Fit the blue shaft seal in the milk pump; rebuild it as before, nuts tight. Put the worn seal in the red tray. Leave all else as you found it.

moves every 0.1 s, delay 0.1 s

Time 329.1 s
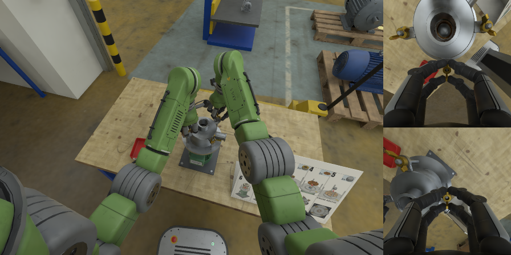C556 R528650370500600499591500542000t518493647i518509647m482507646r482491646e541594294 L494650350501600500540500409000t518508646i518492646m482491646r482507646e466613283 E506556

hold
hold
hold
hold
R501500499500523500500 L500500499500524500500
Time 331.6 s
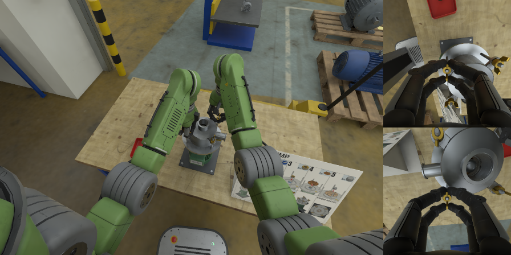C556 R528651369500600500407500537000t519493647i518508647m482507647r482492646e541607296 L494651351500600500539500592000t519508646i518493646m482492645r482507646e465604281 E506556

R500500500500559500500e500503501 L501500499500559499500e500500501
R500500500500559500500e500500503 L501500498500559500500e500503501
R500501500500559500500e500498502 L501500498500559500500e501503501
R500501500500559500500 L501500499500559500500
R501500500501559500500 L501500499500559499500
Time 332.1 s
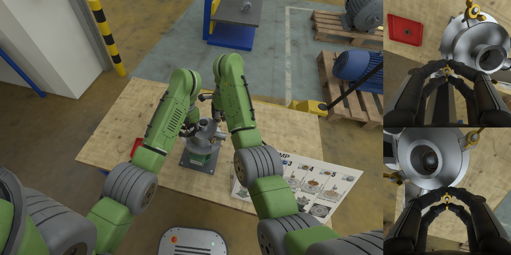C556 R528651370500600500498500600000t519493647i518507647m482507647r482492646e541607296 L494651351500600500600500499000t519508646i518493646m482492645r482507646e465604281 E506556

R501500500501559500500 L501500498500559500500
R501501500500556500500 L500500498500555500500
R501501499500536500500 L500500499500535500500
Re498516507 L500500499499514500500e501507503
R500500499
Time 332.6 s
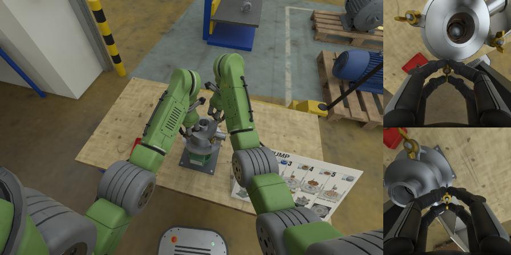C556 R528651370500600500574500567000t519493647i518507647m482507647r482492646e541611297 L495651351500600500565500424000t519507646i518493646m482492645r482507646e465600280 E506556

L500500499500500500500t500491496m500512495
R500500499500500500500
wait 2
R500499499t500508496i500489495m500489495r500510495 L500499499t500493497i500511496m500510496r500489495
R500497499t500503499i500496499m500496499r500503499 L500497499t500498499i500504499m500503499r500496499
R500493499t500499500i500501500m500501500r500499500 L500493499t500501500i500499500m500499500r500501500e501501503
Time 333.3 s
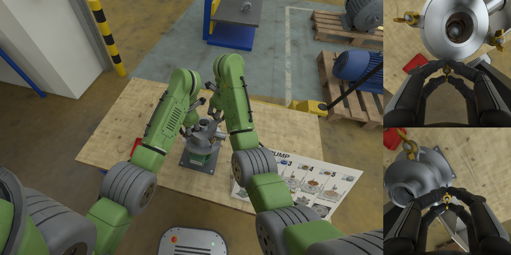C556 R528651370500600500574500567000t519493647i518507647m482507647r482492646e541613297 L494651351500600500565500424000t519508646i518493647m482491646r482507646e465602281 E506556

R500490499t500499500i500501500m500501500r500499500 L500490499t500501500m500499500r500501500e502501504
R500487499t500499499i500502499m500502499r500499499 L500487499t500502499i500498499m500498499r500501499
R500489498500496500500t500498499i500502499m500502499r500499499 L500489498500496500500t500502499i500498499m500498499r500502499
R501493498500475500500t500494500i500506500m500506500r500495500 L500494498500475500500t500506500i500493500m500494500r500507500
R501497498500452500500t500492500i500507500m500508500r500493500 L500497499500452500500t500506501i500493500m500494501r500508500
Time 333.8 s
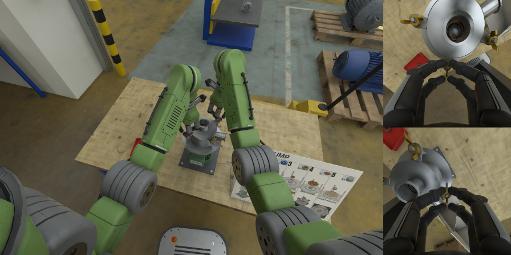C556 R528647370500600500573500568003t519490647i518510646m482509646r482490646e541610298 L495647350500600500566500425004t519510646i518490646m482489645r482509646e465602281 E506556

R501499499500440500500 L500500500500440500500
R500500499500439500500r500497500 L500500499500439500500
R500500499500439500500i500502500 L500500499500439500500t500501500
R500499499500438500500e500496500 L500499498500438500500t500501500e501502503
R500499498500438500500t500501500e500500502 L500499498499438500500e500497501
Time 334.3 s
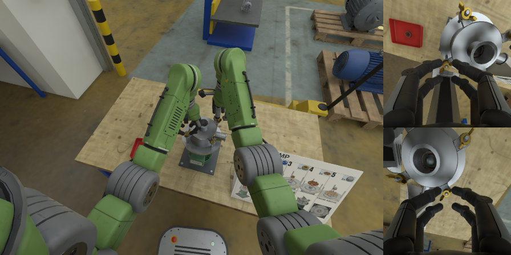C556 R528647370500600500482500598018t519482647i518516646m482517646r482484646e541606296 L495647351501600500599499515016t519516646i518484646m482484646r482516646e466607282 E506556

R500499498500438500500e500502502 L500500498500438500500e500498501
R500500499500438500500e500502502 L500500499500438500500e501501502
R500499499500438500500e500501502 L500500499500438500500e501501502
R500499499500438500500e500501502 L500499499500438500500e501498502
R500499499500438500500e500501501 L500500499500438500500e501498502
